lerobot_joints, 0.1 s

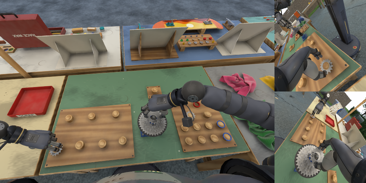R joints 38 55 -61 130 67 -58 -13, 351 -102 189, 0 1 -100, 22 98 1, 50, tips 15 15 124, 24 79 125, 6 82 125, -10 43 56, -22 42 51. L joints -27 65 1 97 -77 74 73, 276 403 68, 0 -4 -100, 16 99 -4, 51, tips 15 -14 124, 24 -80 126, 7 -80 125, -9 -40 66, -21 -39 59. Torso joints 848. Base. Head -5 55. Camera 122 -5 719, 57 -5 -82, -8 -100 0
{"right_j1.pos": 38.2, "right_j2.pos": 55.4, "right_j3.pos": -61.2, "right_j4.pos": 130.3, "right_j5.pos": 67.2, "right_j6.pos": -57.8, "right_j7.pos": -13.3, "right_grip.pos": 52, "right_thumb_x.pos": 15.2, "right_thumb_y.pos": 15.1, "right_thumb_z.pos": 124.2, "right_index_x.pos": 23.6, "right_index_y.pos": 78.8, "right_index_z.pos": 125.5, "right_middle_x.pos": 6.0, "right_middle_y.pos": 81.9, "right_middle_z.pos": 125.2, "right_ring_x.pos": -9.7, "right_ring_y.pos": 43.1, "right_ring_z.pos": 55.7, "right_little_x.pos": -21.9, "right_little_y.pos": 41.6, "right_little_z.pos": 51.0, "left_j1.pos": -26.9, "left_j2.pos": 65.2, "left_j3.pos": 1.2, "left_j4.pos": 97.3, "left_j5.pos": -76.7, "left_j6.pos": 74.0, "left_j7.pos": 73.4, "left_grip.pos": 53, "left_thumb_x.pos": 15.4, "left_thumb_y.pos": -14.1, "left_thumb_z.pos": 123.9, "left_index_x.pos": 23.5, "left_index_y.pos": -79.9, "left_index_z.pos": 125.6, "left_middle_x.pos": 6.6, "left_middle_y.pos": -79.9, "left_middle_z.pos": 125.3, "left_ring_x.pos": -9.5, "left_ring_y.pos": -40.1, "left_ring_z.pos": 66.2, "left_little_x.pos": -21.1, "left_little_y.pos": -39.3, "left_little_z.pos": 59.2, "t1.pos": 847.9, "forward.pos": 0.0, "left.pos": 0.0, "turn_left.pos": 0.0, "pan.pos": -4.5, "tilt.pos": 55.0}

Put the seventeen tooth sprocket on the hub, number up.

{"right_j1.pos": 37.1, "right_j2.pos": 55.2, "right_j3.pos": -61.7, "right_j4.pos": 129.5, "right_j5.pos": 66.2, "right_j6.pos": -56.7, "right_j7.pos": -14.0, "right_grip.pos": 37, "right_thumb_x.pos": 16.2, "right_thumb_y.pos": 29.4, "right_thumb_z.pos": 122.3, "right_index_x.pos": 22.8, "right_index_y.pos": 73.3, "right_index_z.pos": 124.0, "right_middle_x.pos": 6.1, "right_middle_y.pos": 73.2, "right_middle_z.pos": 123.4, "right_ring_x.pos": -9.8, "right_ring_y.pos": 42.9, "right_ring_z.pos": 56.2, "right_little_x.pos": -21.4, "right_little_y.pos": 41.6, "right_little_z.pos": 51.9, "left_j1.pos": -26.9, "left_j2.pos": 65.2, "left_j3.pos": 1.2, "left_j4.pos": 97.2, "left_j5.pos": -76.6, "left_j6.pos": 74.0, "left_j7.pos": 73.3, "left_grip.pos": 53, "left_thumb_x.pos": 15.3, "left_thumb_y.pos": -14.1, "left_thumb_z.pos": 123.9, "left_index_x.pos": 23.5, "left_index_y.pos": -79.6, "left_index_z.pos": 124.9, "left_middle_x.pos": 6.6, "left_middle_y.pos": -79.5, "left_middle_z.pos": 124.7, "left_ring_x.pos": -9.5, "left_ring_y.pos": -40.1, "left_ring_z.pos": 66.0, "left_little_x.pos": -21.7, "left_little_y.pos": -39.1, "left_little_z.pos": 59.2, "t1.pos": 847.9, "forward.pos": 0.0, "left.pos": 0.0, "turn_left.pos": 0.0, "pan.pos": -4.5, "tilt.pos": 55.0}
